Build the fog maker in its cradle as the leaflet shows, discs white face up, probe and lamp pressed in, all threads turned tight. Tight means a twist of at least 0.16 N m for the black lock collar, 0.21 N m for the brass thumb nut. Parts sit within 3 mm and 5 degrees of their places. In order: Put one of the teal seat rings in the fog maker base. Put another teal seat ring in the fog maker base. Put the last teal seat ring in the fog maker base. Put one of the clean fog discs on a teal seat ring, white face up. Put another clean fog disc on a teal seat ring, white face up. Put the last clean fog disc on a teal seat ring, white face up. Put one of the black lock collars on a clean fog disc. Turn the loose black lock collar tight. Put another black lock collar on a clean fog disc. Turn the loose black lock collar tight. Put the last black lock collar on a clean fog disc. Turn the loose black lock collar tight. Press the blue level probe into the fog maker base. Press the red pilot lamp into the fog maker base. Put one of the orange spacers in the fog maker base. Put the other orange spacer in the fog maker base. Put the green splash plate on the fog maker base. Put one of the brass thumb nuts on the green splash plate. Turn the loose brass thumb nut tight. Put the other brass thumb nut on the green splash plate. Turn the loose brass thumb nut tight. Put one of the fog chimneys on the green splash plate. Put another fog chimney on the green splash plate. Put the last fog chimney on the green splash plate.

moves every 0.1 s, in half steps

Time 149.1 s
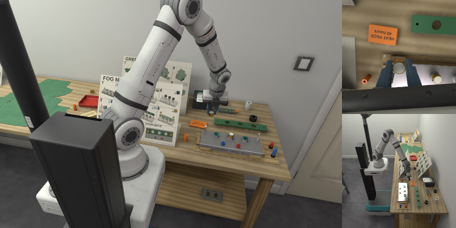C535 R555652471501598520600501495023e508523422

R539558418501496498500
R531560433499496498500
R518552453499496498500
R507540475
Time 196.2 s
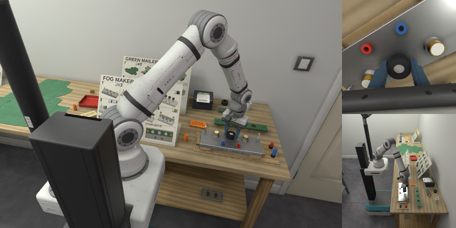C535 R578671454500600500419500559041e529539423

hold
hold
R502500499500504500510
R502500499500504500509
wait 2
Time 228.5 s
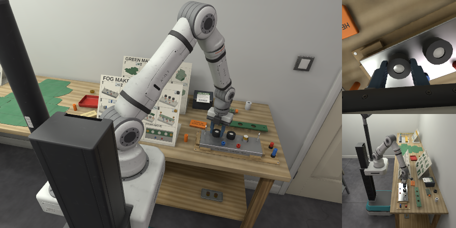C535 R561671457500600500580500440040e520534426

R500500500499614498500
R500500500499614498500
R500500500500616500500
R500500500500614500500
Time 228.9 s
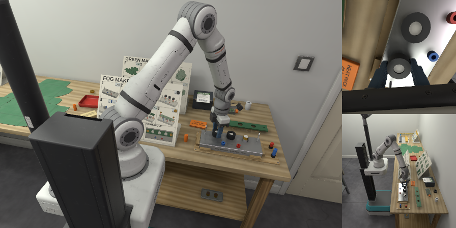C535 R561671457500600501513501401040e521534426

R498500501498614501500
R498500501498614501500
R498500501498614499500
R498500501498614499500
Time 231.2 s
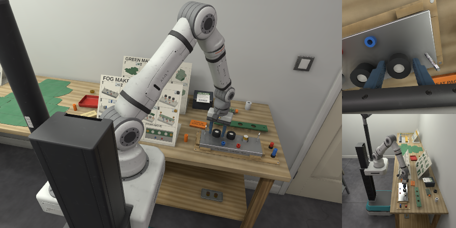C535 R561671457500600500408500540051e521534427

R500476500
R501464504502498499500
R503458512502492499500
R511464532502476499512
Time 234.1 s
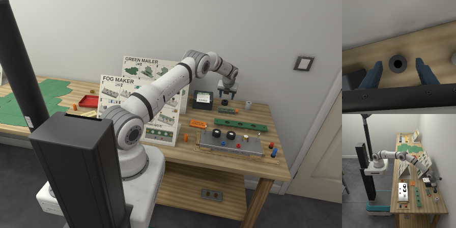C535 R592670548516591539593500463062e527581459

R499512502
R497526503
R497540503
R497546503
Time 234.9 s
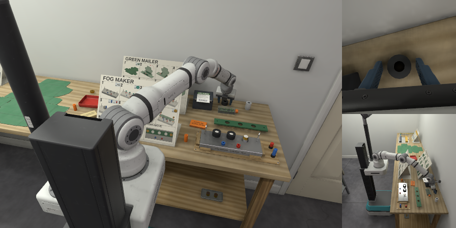C535 R591681548516590540593500463062e528589460

hold
hold
R499498498500500500460
R500500500500500500460
R502500499500500500460
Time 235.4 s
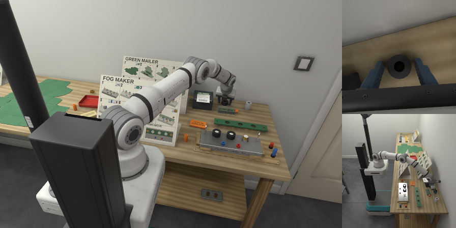C535 R591681548516590540593500463054e528589460

R500500500500500500460
R499498498500500500460
R500498500500500500460
R500500500500500500490
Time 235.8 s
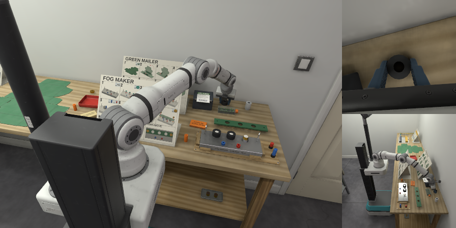C535 R591681548516590540593500463041e528589460

R500500500500500500490
R499492498500500500490
R501478496
R502464479500498500500
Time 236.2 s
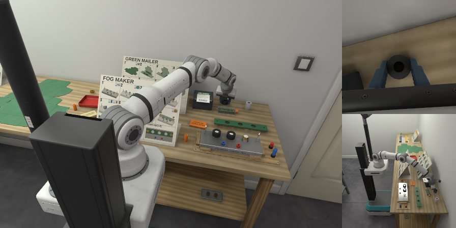C535 R591679548516590540593500463041e528587460

R503450451
R503448422500496500500
R503454403501496502500
R504466393499494502500
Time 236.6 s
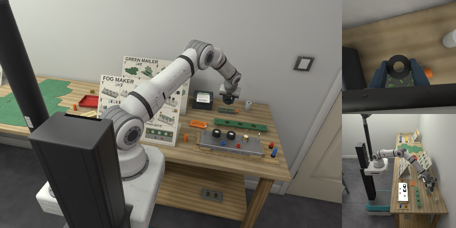C535 R592669532515590541594500465041e529570452

R506474390498494501500
R503482387498494501500
R503488387500494500500
R503490387500492500500
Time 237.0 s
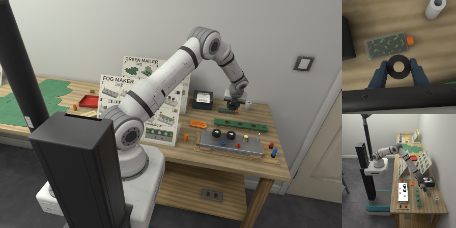C535 R593666509514590541595500469041e530555441

R501492387498492501500
R500492385499494502500
R500492385501494502500
R502490385500494500500
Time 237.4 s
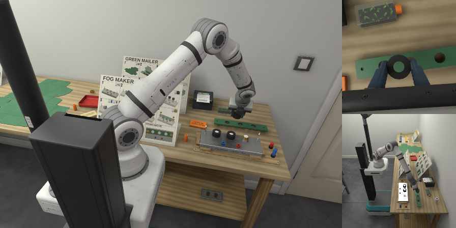C535 R593664486511590542597500474041e532546428

R503492387500492500500
R505494388
R507500388498494501500
R507502394
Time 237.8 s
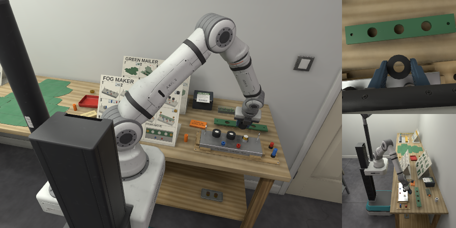C535 R594663467510590542597500477041e533540416

R507508409500496500500
R505512432500496500500
R503516460
R501514481
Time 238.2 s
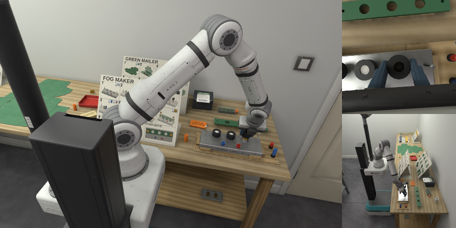C535 R596666452509590542598500480041e536540408

R500508494
hold
hold
hold
R500506500
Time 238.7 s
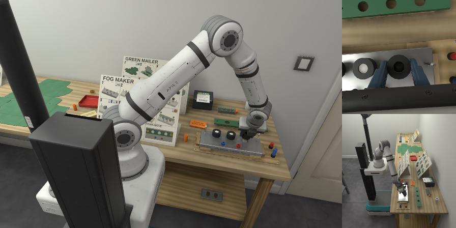C535 R596666451509591542598500480041e536540408

R502514499
R502516499
R502514499
hold
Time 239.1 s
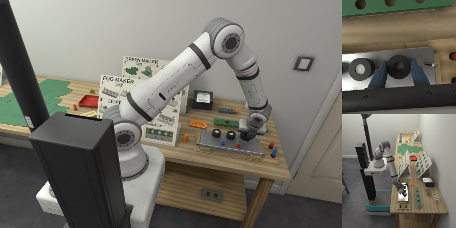C535 R596669451509591542598500480041e538542409

hold
hold
R500500500500500500510
R500500500500500500508
hold
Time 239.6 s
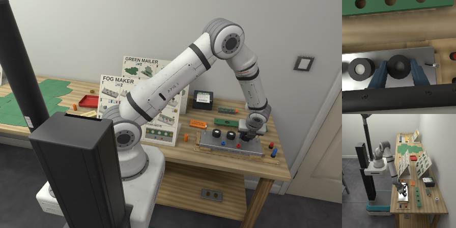C535 R596669451509591541598500480044e538542409

hold
R500500500494484500500
R498502499482452501500
R497502497471426500500
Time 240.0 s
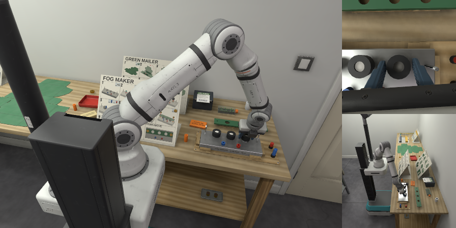C535 R596669451503593538600499494049e538543410

R499502496468416497500
R499498496469416492500
R499500496471418487500
R501498498473428485500
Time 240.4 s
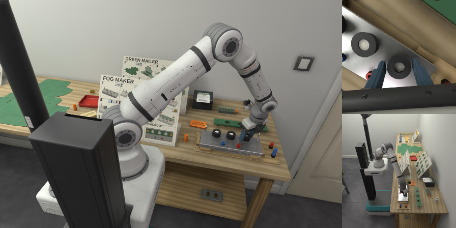C535 R595670450493599515587499550049e539547416

R501498498474446482500
R502496499481466485500
R500498500491484490500
R500500500497496497460
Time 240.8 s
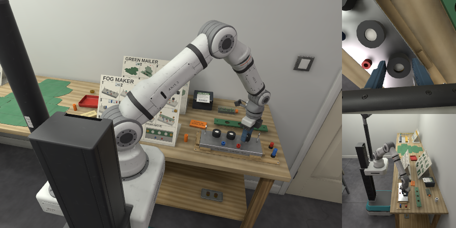C535 R596669450500600501570500571049e536546420

R499500498500502500460
R500500500500502500460
R500500500500500500460
R500500500500500500490
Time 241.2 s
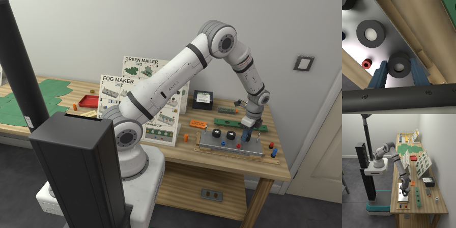C535 R596669450500600500570500572041e536546420

R500500500500500500490
R500500500500524500490
R500500500500564500500
R500502500500596500500
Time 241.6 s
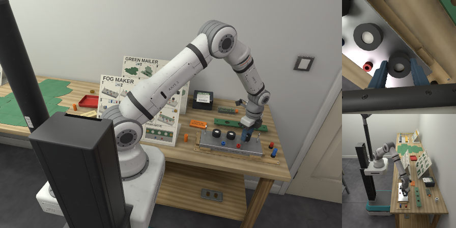C535 R596669450500600500582500557041e536546420

R500502500500610500500
R500502500500612500500
R500502500500612500500
R502502499500610500500
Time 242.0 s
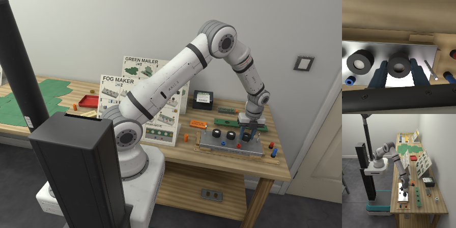C535 R595669450500600501600500494041e536546420

R502502499498610501500
R502502499498612501500
R502502499500612500500
R502502499499612498500
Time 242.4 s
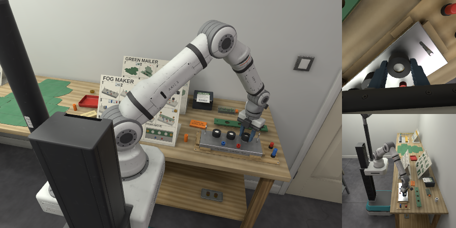C535 R595669450500600500560500420041e536546420

R504502499499612498500
R504502499500612500500
R504502499499612498500
R504502499499610498500
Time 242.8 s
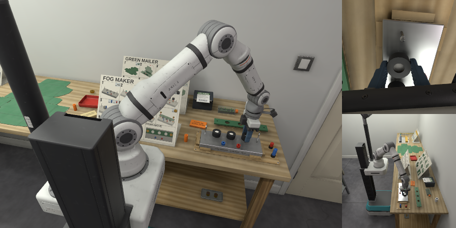C535 R595669450500600501487501401041e536546420

R503502497500610500500
R503502497498612501500
R503502497498612501500
R503502497498612501500
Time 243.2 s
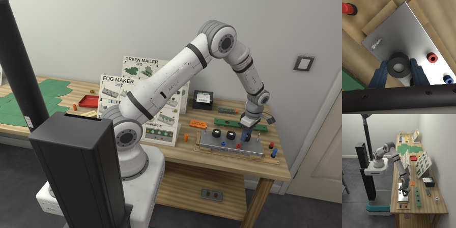C535 R595670451500600501422501438041e536546420

R503502497498612501500
R503502495498612501500
R501502496498610501500
R501502496498610501500
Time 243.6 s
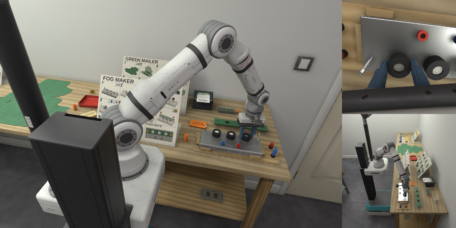C535 R595670451500600501401500510041e536546420

R501502496498612501500
R501502496498602501500
R501502496498584501500
R499502496498556501500
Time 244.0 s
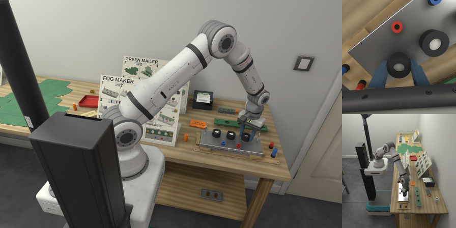C535 R596670450501600501430500572041e536546420

R499502496498528501500
hold
hold
R499502496498498501510
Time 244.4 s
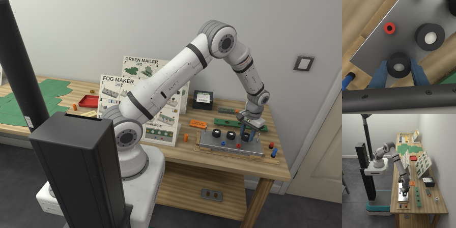C535 R596670450501600501440500580041e536546420

R499502496498498501508
hold
R500500500500500500500
R500500500500492500500
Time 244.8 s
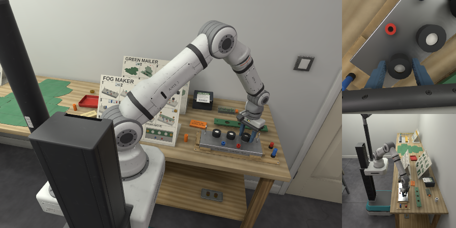C535 R596670450500600500439500579049e536546420

R500500500500456500500
R500500500500416500500
R500498500501392502500
R500498500501386502500
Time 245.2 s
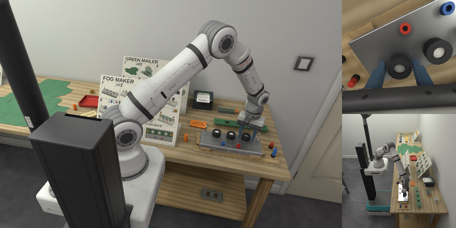C535 R596670450500600500410500543049e536546420

R500500500500386500500
R500500500500386500500
R500498500500386500500
R500498500500386500500
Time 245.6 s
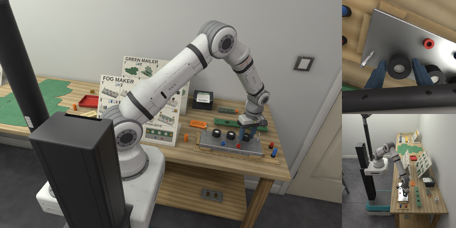C535 R596670450500600500406500465049e536546420

R500500500500386500500
R500500500501386502500
R500500500501388502500
R499500498500388500500
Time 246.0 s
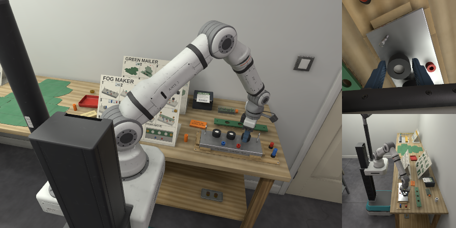C535 R596670450500600500458500409049e536546420

R500500500500386500500
R500498500500386500500
R500500500500386500500
R499500498500386500500
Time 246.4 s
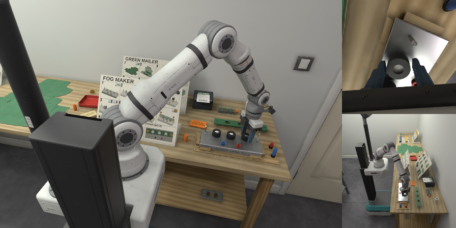C535 R596670450501600500535500406049e536546420

R500500500500386500500
R500498500500386500500
R500498500500386500500
R500498500500386500500
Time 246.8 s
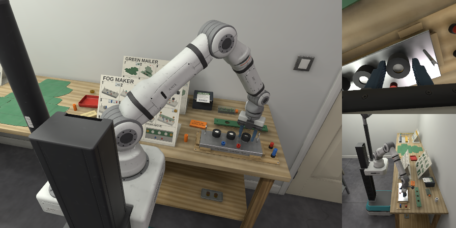C535 R596670450501600501591500459049e536546420

R500500500498386501500
R500500500498388501500
R500500500500388500500
R500500500500392500500
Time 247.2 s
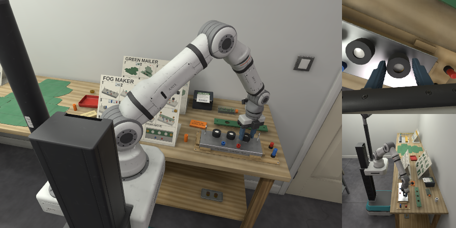C535 R596670450500600500593500536049e536546420

R499500498500416500500
R498500501500446500500
R500500500500476500500
R500500500500492500500
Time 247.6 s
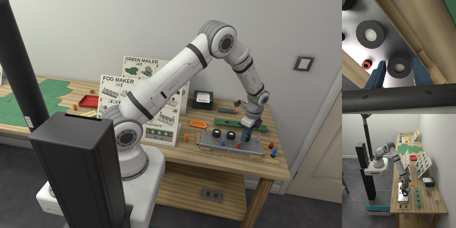C535 R596670450501600500570500571049e536546420

hold
R500498500500500500460
R500498500500500500460
R500498500500500500460
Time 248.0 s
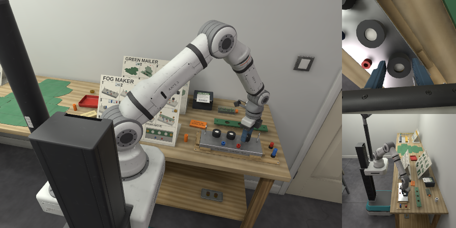C535 R596670450501600500569500572045e536546420

R500500500500500500460
R500500500500500500490
R500500500500500500490
R500500500500508500490
R500500500500544500500
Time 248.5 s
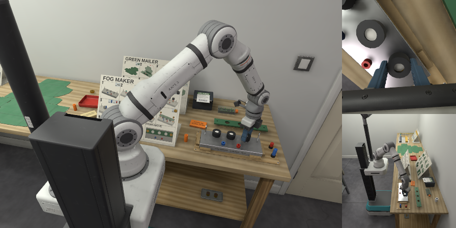C535 R596670450501600500571500571041e536546420

R500500500500584500500
R500500500500606500500
R500500500500610500500
R500500500500610500500
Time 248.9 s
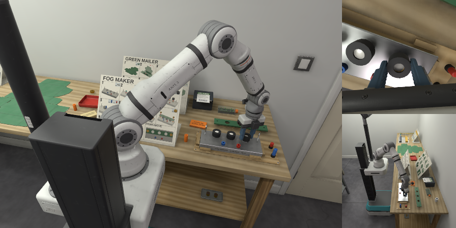C535 R595670450500600500599500514041e536546420

R500500500500612500500
R502500499499612498500
R502500499499612498500
R502500499499612498500
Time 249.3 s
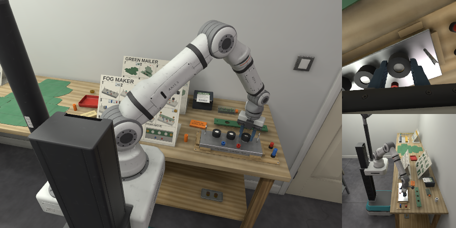C535 R595670450500600500586500449041e536546420

R502500499499612498500
R502500499499610498500
R504500499499610498500
R504500499499612498500
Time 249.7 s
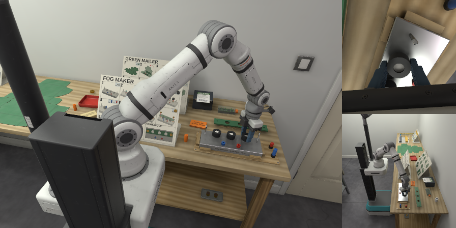C535 R595670450500600501517501401041e536546420

R504500499498612499500
R503500497498612499500
R503500497498612499500
R503500497498612501500
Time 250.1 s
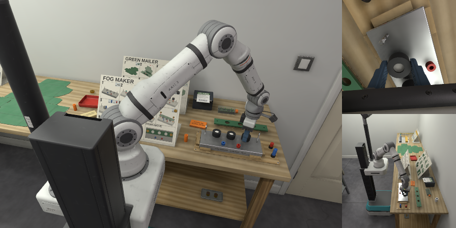C535 R595670450500600501451501413041e536546420

R503500497498610501500
R503500497498610501500
R503500495498612501500
R501500496498612501500
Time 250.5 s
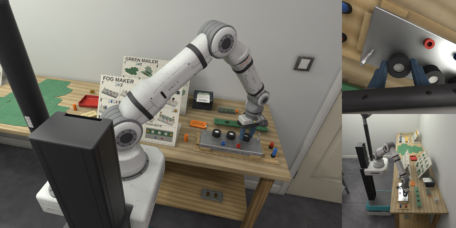C535 R595670451501600501404501472041e536546420

R501500496498612501500
R501500496498610501500
R501500496498608501500
R501500496498592501500
